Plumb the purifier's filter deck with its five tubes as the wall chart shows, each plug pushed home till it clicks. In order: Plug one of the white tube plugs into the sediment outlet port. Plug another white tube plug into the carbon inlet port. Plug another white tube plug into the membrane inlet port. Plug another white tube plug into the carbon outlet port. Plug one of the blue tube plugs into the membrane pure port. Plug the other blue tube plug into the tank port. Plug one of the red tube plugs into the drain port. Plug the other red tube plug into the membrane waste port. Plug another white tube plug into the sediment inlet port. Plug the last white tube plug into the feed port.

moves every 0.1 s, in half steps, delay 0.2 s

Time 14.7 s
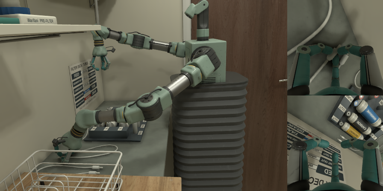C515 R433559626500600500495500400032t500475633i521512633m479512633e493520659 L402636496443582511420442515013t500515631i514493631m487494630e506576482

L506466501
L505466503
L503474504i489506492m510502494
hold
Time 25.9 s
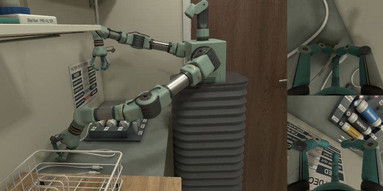C515 R433559626500600500495500400032t500475633i521512633m479512633e493520659 L401632495443581511420442515011t500511630i513494631m487494631e505573481

hold
hold
hold
Lm516503488
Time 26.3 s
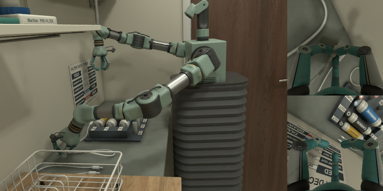C515 R433559626500600500495500400032t500475633i521512633m479512633e493520659 L401630495443581511420442515011t500511630i513494631m487494631e505572481

L504496502t500499500i483503488
hold
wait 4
Lm517503488
Li483503487
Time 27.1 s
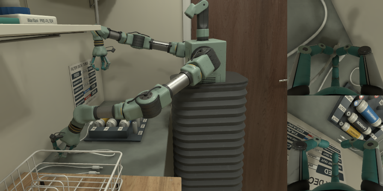C515 R433559626500600500495500400032t500475633i521512633m479512633e493520659 L401631495443581511420442515010t500511630i513494631m487494631e505572481

hold
Lt500500501m517502488
Li484503488
Lm516502488
Lm516502489
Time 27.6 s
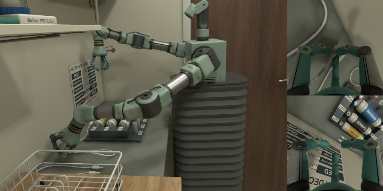C515 R433559626500600500495500400032t500475633i521512633m479512633e493520659 L401631495443581511420442515010t500512631i513494630m487494630e505572481

Lt500499499
Lm516501489
hold
Li484502489
L505484507
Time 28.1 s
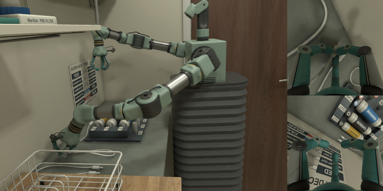C515 R433559626500600500495500400032t500475633i521512633m479512633e493520659 L401631495443581511420442515011t500512631i513494630m487494630e505572481

L506458514503498499500
L511434528509492496500
L517416547519484489500
L523412565526476484500t500499500
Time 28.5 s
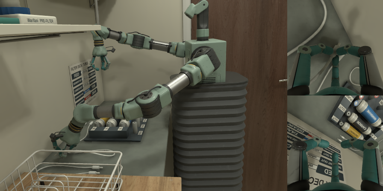C515 R433559626500600500495500400032t500475633i521512633m479512633e493520659 L401629496443582511420442514011t500512631i513494631m487494630e505572480

L527414583531470480500t500500501
L530422596532468476500i483502488m517501489
L531430606532468476500t500500499
L533438611532470476500
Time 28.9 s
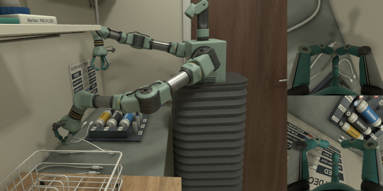C515 R433559626500600500495500400032t500475633i521512633m479512633e493520659 L404615506448584515415448496011t500512631i513494631m487493631e504565479

L535446612531470475500
L536450615528470476500t500495497i488505491m511506491
L537456617526470475500t500490495i494508496m505510495
L537460620526470475500t500492497i497506498m502509498
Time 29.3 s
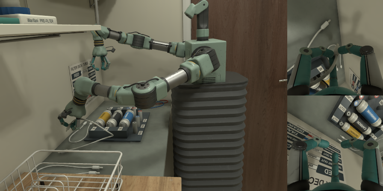C515 R433559626500600500495500400032t500475633i521512633m479512633e493520659 L409607521455587521411460476010t500516632i507491628m494489628e501562481

L537464622524470474500e467500560
L537470622524470474500i496505497
L537474622523470473500t500492495i495503497m503508496
L539476621523470473500
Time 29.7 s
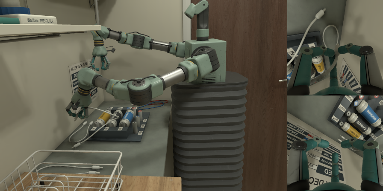C515 R433559626500600500495500400032t500475633i521512633m479512633e493520659 L414601539463589527413477457009t500516634i507494629m494490629e497560488

L538478623521470472500
L538482623521470472500t500489493i494505496m505509495
L538486623519470472500
L538490623519468472500
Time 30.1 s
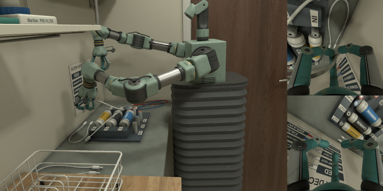C515 R433559626500600500495500400032t500475633i521512633m479512633e493520659 L421598560472590533420497440009t500516634i507494629m494490630e491561500

L538492623518468469500
L538496623518468469500
L537500622517466466500t500495498i496501498m503505497
L537504620517466466500t500495498i494502497m505505496
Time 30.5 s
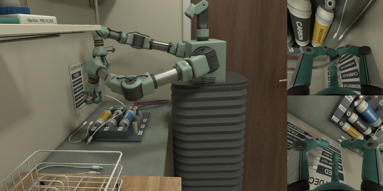C515 R433559626500600500495500400032t500475633i521512633m479512633e493520659 L426596577479590537431513429000t500510630i506498628m495494629e489562509

L532506604514470469500t500502502i502498503m497501502
L524506568508480479500t500498500i496501499m503504499
L514502534t500502502i502498503m497500502
L508498511502496496500t500497499i497501499m503502498
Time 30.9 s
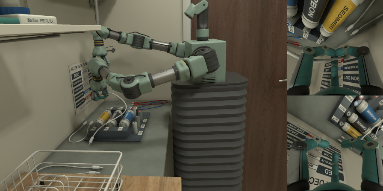C515 R433559626500600500495500400032t500475633i521512633m479512633e493520659 L432597596489590542449531420000t500509630i506497629m494495630e487563523

Lt500501501i503497503m498499502
Li503497503
L503498499i504497503
hold
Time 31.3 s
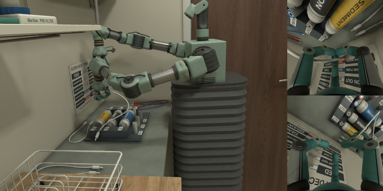C515 R433559626500600500495500400032t500475633i521512633m479512633e493520659 L433598600491590543454535418001t500509632i507497631m492496631e486564526

hold
hold
hold
L501490485495504504500
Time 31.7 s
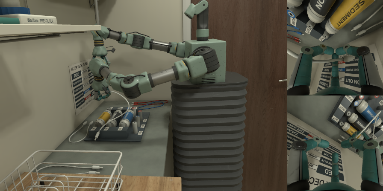C515 R433559626500600500495500400032t500475633i521512633m479512633e493520659 L433598600491590544454535418005t500510632i510494634m491495633e486564526

L498482470490508511500i499500500
L493470447485514517500
L492466433480516521500i499500499
L490464419480518521500i499500499
L487466410477520522500
